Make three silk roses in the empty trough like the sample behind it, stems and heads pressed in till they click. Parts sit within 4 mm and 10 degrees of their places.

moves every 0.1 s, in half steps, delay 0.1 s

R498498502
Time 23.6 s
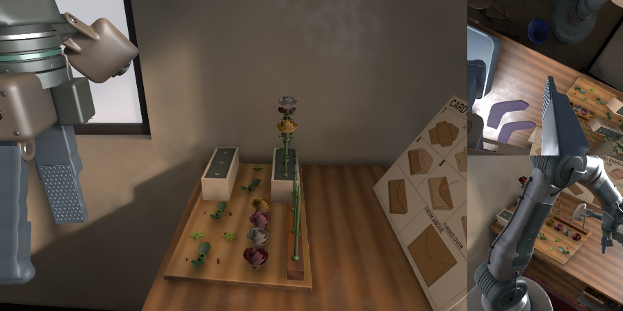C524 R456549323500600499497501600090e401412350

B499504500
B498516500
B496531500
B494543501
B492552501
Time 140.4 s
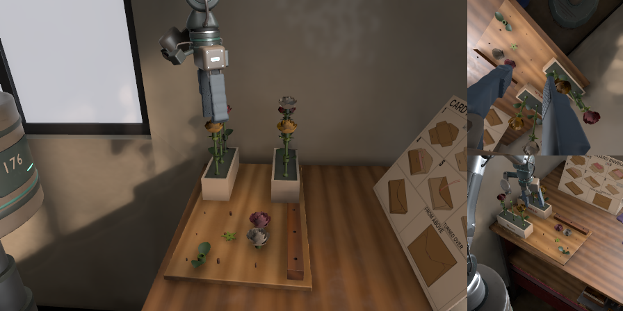C524 R486558433501600500472500596057e417427425

R496528437500584500500
R497528438500584500500
R497528440498584500500
R498530439498586501500
R497532442500586500500
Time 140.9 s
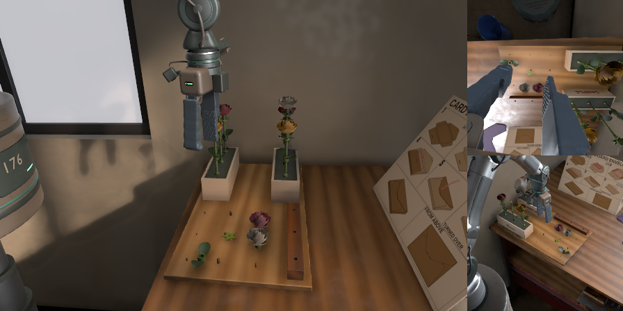C524 R486566416501600500549500587057e421431416

R498532443499584498500
R497534441499584499500
R497536441500584500500
R497540442501584498500
R498542442499584498500
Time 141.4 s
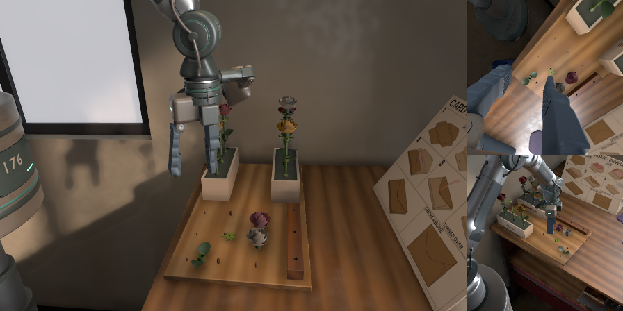C524 R485576400500600500597500525057e426438407

R496546441498584500500
R496550442498582500500
R499558441500580498500
R497564445499578498500
R498568453499568498500
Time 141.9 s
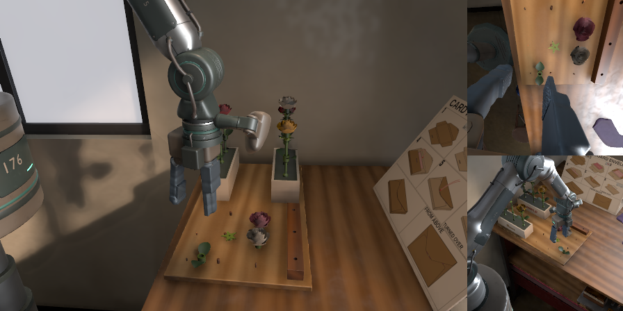C524 R485590384500600500587500450057e431448396

R496568467499554498500
R498556484499534499500
R498538496498516499500
R499518502
hold
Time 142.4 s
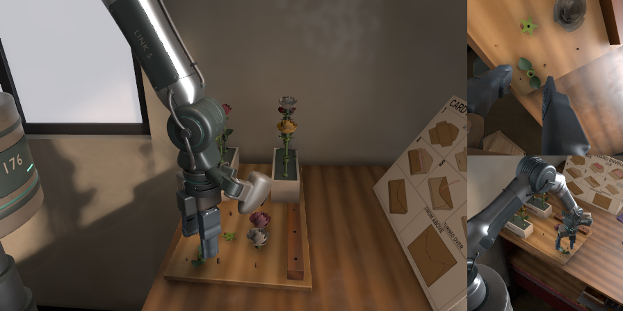C524 R485606376501600500557500418057e436461390

hold
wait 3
R498496503
R498496506
hold
hold
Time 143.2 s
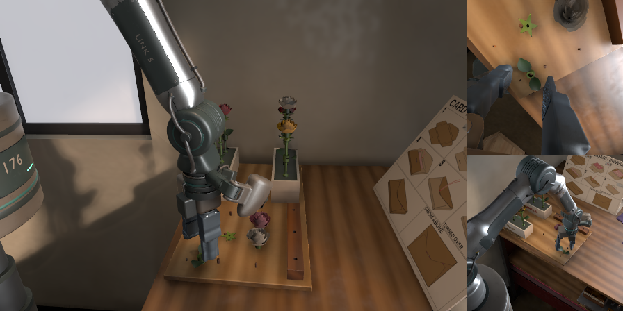C524 R485607376501600500558499418057e436462390

R497498500
hold
R497502500
R496512502499502502500
R496522502
R496530502
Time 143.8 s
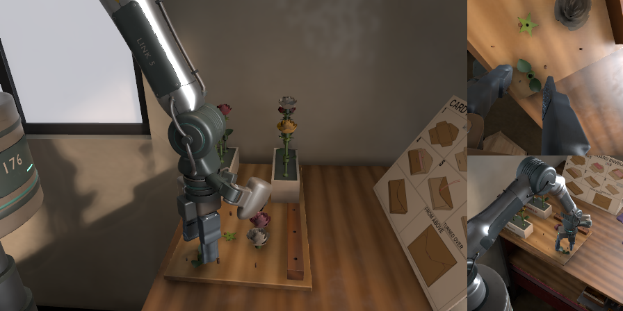C524 R485609376500600499557499418057e437463390

R497528501
R497520501
R498510503500500500491
R493504507
R492500509500500500485
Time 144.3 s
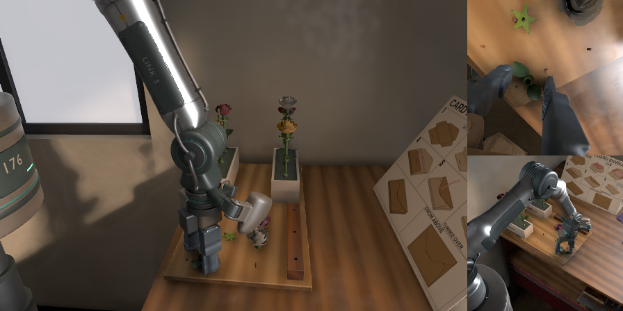C524 R485615376500600500557500418051e439469390

R490496508
R490496508501500498493
R490498510
R490498510500500500494
R492496509
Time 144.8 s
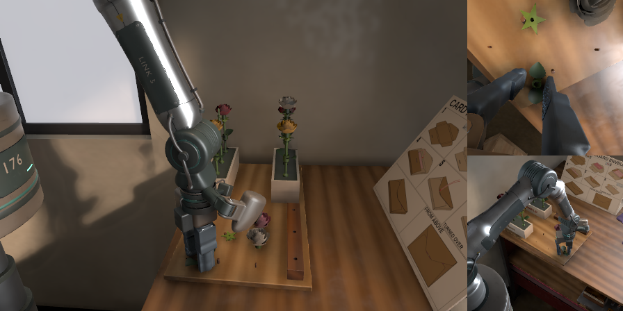C524 R483616378500600500557500418030e439468390

R490496508500500500497
R490496508
R493498507500500500504
R499498502
R501498498
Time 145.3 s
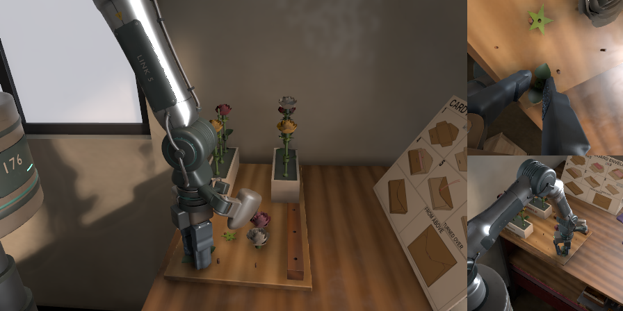C524 R481616380500600500557500418029e438467391

hold
hold
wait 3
R496498502498500499497
R497498505498502499500
R497498505
